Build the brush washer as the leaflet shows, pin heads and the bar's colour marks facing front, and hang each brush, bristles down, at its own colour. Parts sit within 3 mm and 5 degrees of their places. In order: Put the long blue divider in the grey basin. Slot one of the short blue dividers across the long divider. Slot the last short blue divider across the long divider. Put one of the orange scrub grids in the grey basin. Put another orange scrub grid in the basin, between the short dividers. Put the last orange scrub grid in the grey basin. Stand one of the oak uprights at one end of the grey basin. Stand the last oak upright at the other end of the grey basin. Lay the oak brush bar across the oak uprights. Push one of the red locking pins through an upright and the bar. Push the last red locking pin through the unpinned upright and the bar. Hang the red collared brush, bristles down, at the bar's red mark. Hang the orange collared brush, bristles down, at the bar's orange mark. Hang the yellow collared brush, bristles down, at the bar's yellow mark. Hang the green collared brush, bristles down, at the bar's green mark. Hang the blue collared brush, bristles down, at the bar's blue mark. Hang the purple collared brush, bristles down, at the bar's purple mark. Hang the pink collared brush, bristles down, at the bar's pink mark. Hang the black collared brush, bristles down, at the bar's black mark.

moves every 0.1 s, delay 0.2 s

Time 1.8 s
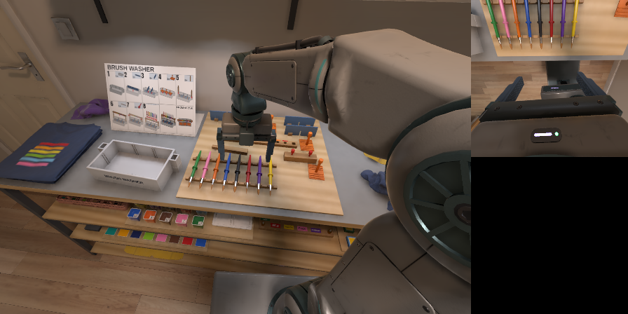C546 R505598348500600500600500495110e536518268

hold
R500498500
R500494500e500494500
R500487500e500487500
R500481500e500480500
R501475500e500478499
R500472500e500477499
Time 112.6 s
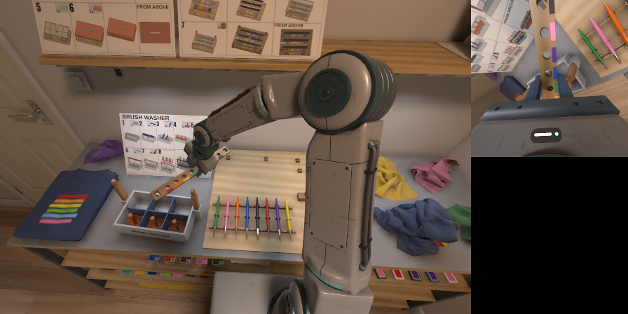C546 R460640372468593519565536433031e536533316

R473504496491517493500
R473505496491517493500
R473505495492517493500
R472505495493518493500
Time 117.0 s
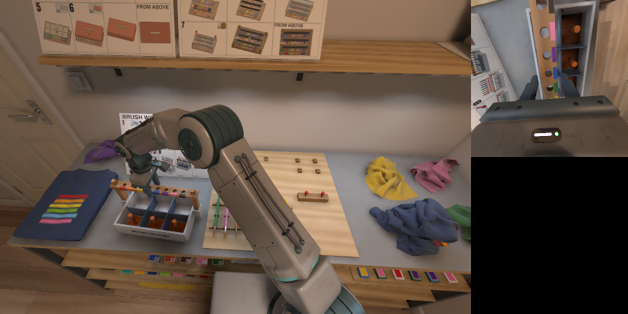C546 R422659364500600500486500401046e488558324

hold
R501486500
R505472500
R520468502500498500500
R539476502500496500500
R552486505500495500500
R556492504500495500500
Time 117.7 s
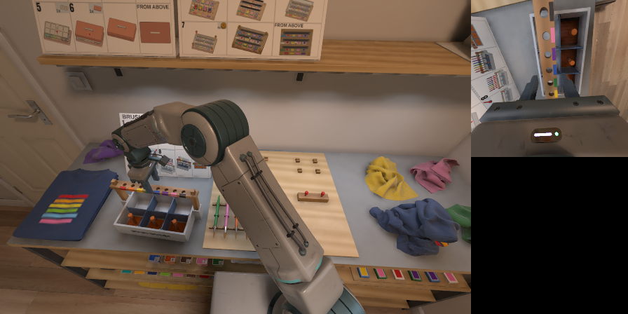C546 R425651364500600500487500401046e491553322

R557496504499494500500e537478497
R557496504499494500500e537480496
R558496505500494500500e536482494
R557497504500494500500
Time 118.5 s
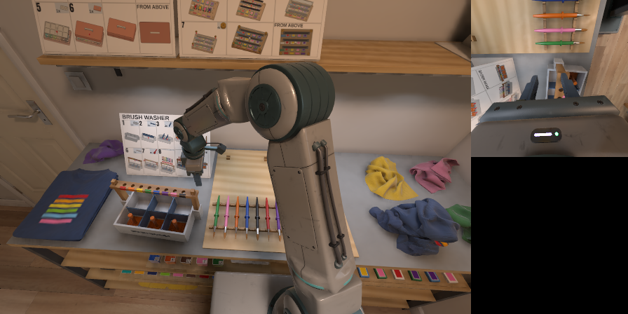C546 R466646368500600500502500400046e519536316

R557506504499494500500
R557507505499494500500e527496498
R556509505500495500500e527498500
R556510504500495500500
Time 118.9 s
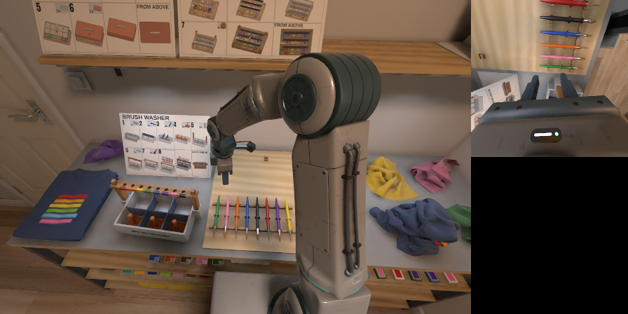C546 R491647370500600500511500401043e529532313

R556511504500494500500
R556512504500494499497
R556513505500494499500
R555514504500495500500
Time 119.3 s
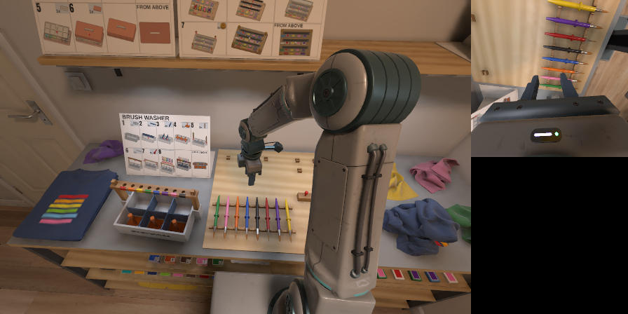C546 R514651372499600500518500402043e540531313

R555515504500495500500
R555516504500495500500e530509506
R555516505500494500500
R555516505500494500497
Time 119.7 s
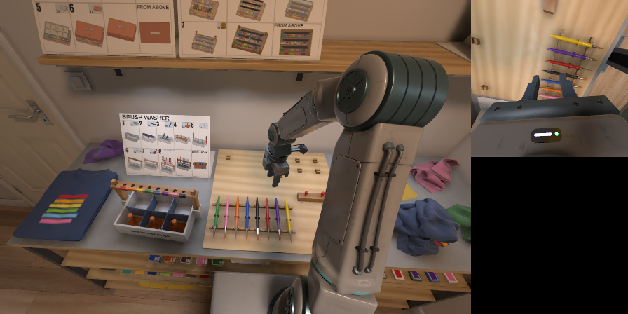C546 R536657373500600500526500403040e549533315

R555517504500495500500
R554518504500495500500
R554518504501495500500
R554518504501494499497e533517505
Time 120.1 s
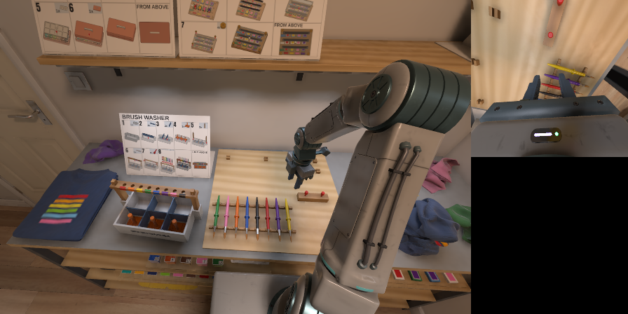C546 R558663376499600500533500406037e562538318

R553518504500494499500e534519504
R551518504500495500500
R541515504500496500500
R529511502
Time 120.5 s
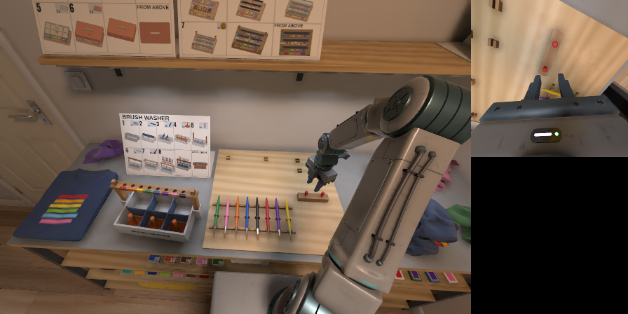C546 R577670377500600501540501408034e575545320

R515505501
hold
hold
R499500500500499500500
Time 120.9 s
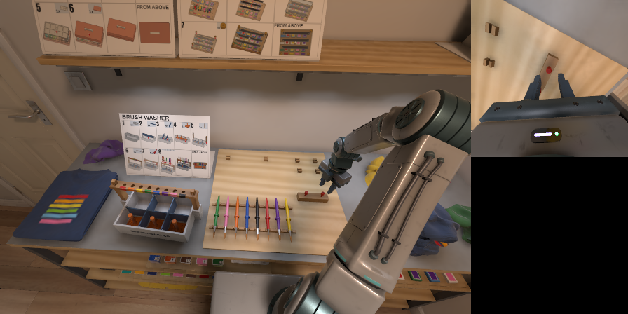C546 R592675378499600500544500410034e583551321

hold
hold
hold
R500509501
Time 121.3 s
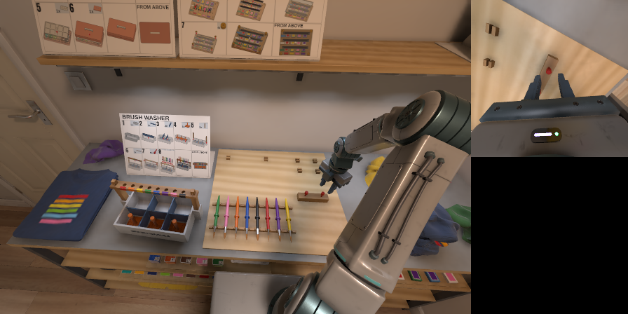C546 R593675378499600500545500411034e583551321

R500517501
R500522501500501500500
R500520501
R499517500
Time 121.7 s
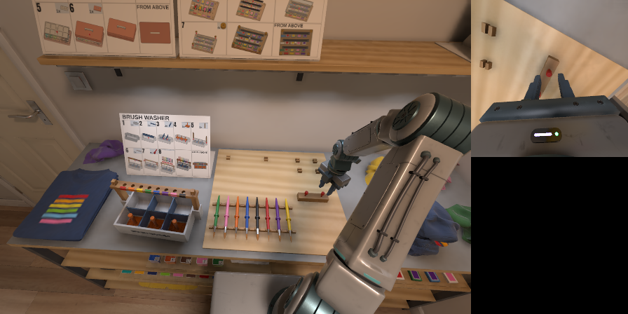C546 R593680379499600500545500410034e583553322

R500514500
R500509499
hold
hold
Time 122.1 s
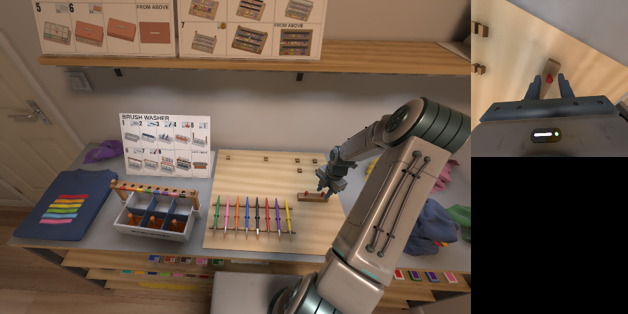C546 R593686379499600500544500410034e584557326

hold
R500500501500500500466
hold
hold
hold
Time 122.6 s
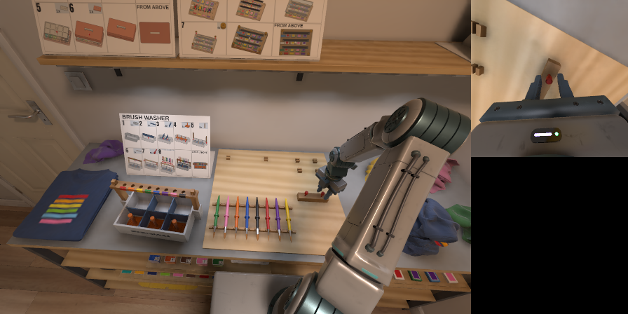C546 R593687379499600500544501410017e584557326

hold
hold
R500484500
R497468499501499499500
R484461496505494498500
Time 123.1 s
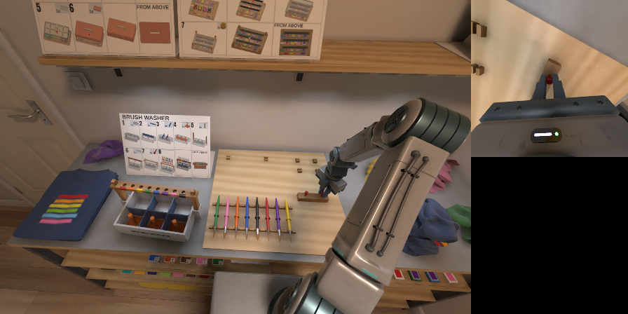C546 R593687379499600500544500410012e584558327

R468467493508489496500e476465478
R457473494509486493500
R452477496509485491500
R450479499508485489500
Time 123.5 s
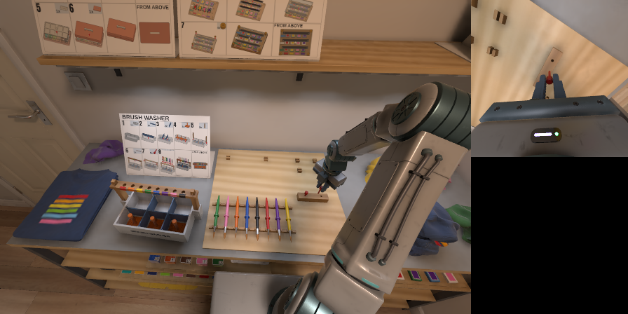C546 R584673377503600508553505415013e578547319

R450479501506485487500
R450478503504486485500
R450479504503487484500
R450479505502488483500e443492490
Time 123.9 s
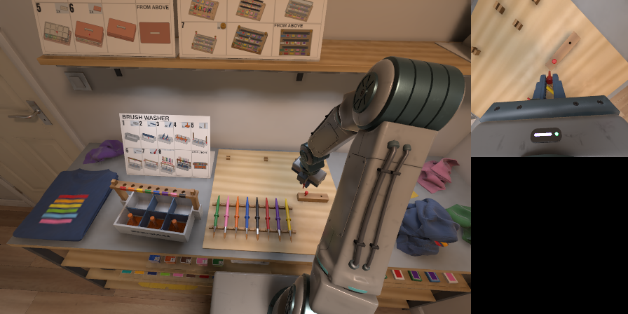C546 R565664377516597520570503429012e556535316

R450480505502488483500
R450481504502488483500
R450483502502487484500
R449485499503486485500
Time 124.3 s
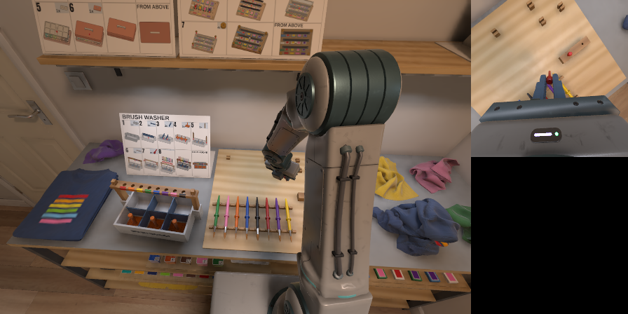C546 R545656378533590528580488441012e533531312

R449487496504485485500
R450490491505485486500
R451493488506484488500
R454496484507484490500
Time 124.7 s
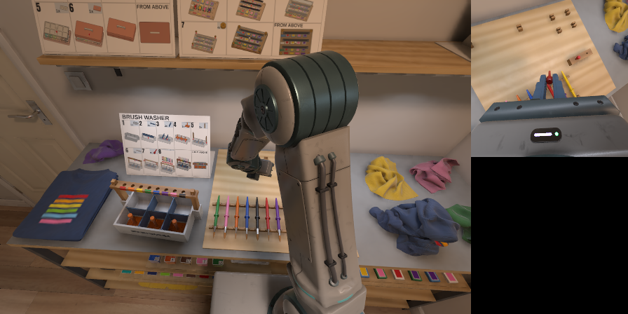C546 R527650378544582537586474455012e519531308

R456498481508483491500
R458499478509483492500
R461501476510483493500
R464503475511484493500
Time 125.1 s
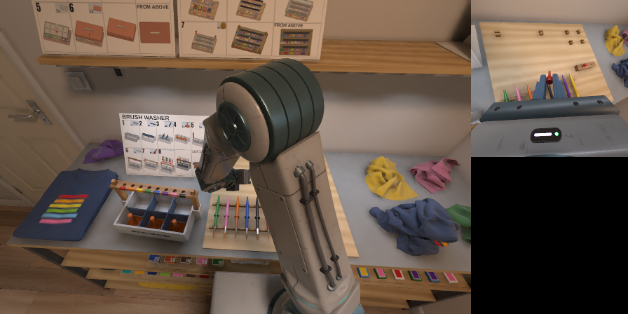C546 R506648371545569557589464474012e508531303

R465504474512485493500
R466505473512485493500
R466506472513485493500
R468506472514486492500
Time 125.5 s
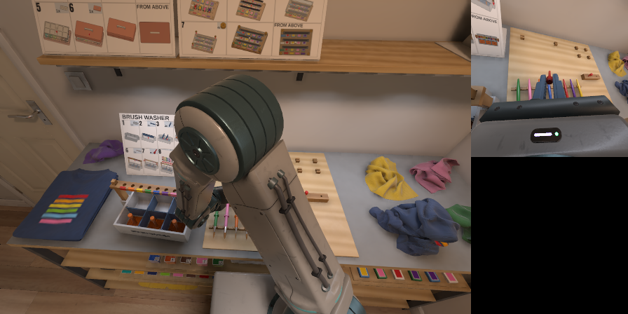C546 R493649362537556574590459486012e497534299

R467506472514487491500
R467506472514488490500
R467506472514489490500
R465506473515491489500
